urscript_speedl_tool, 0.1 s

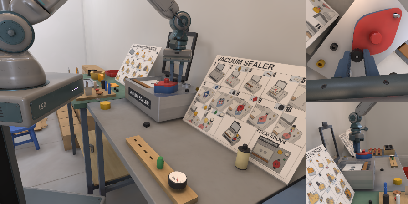R 103 175 835, 0 100 0, -97 0 25, 23. Camera 337, 1 32 95, 100 -3 0

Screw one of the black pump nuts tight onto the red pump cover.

speedl(in_tool([-0.005, -0.001, 0.000, -0.02, 0.03, 1.16]), a=5)
rq_move(255)
